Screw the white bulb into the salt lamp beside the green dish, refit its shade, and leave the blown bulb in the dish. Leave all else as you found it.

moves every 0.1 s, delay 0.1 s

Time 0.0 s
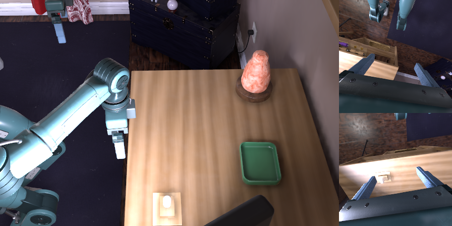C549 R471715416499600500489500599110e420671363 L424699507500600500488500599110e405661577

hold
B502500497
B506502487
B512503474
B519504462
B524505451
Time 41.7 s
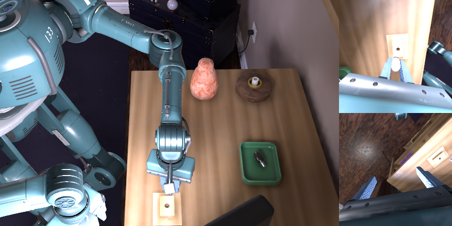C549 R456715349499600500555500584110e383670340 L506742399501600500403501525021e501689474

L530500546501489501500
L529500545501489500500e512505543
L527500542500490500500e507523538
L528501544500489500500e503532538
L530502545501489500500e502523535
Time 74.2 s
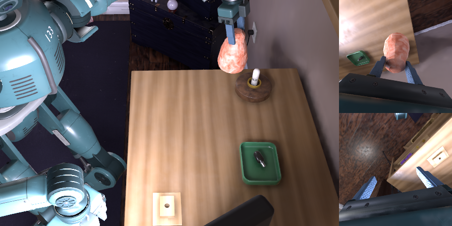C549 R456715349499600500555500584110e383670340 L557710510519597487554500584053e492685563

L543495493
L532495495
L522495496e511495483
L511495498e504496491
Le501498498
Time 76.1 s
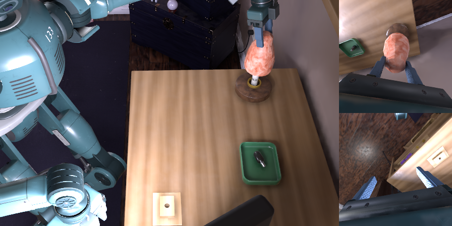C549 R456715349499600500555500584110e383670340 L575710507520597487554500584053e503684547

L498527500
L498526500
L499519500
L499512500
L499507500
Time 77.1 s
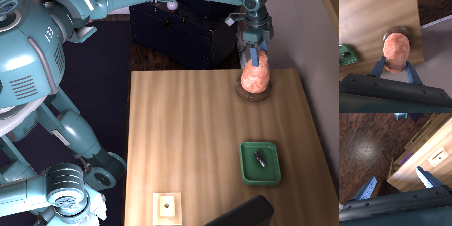C549 R456715349499600500555500584110e383670340 L575729507520597487554500584053e500691550

hold
hold
L500501500500500500522
hold
hold
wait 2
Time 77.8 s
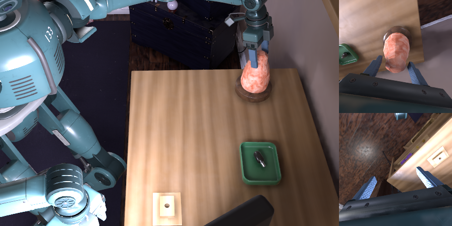C549 R456715349499600500555500584110e383670340 L575729507520597487554500584075e500691550

hold
L500499500500500500503
L500492500e500493501
L500482500500500500507e500491500
L500470502
L499463506500500500506
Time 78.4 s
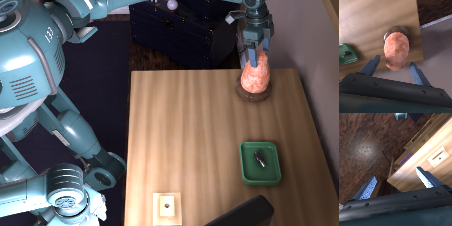C549 R456715349499600500555500584110e383671340 L575725507521597487554500584082e501689551

L498468520
L497476534500500500506
L496485544
L495490547500500500504
L495493544
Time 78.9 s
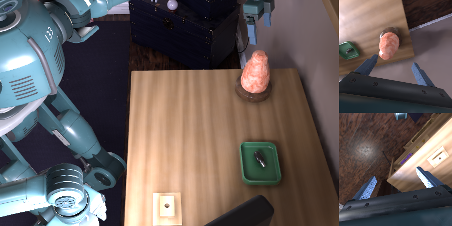C549 R456715349499600500555500584110e383670340 L574710522521597487554500584098e497684557

L496494540
L497495530
L498496520
L499498509
L500500503501500500503
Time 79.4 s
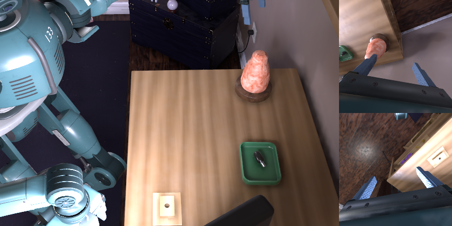C549 R456715349499600500555500584110e383670340 L572708538521597486554500584098e493683562

hold
hold
hold
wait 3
L501501500
hold
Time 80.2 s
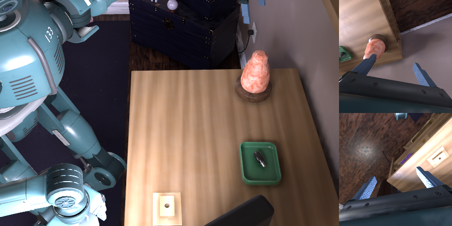C549 R456715349499600500555500584110e383670340 L572708539521597487554500584101e493683562

hold
hold
hold
hold
hold
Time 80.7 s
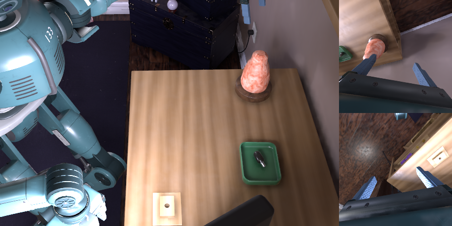C549 R456715349499600500555500584110e383670340 L572708539521597487554500584101e493683561

hold
hold
hold
hold
hold
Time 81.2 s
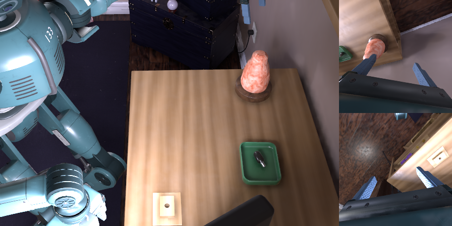C549 R456715349499600500555500584110e383670340 L572708539521597487554500584101e493683561

done
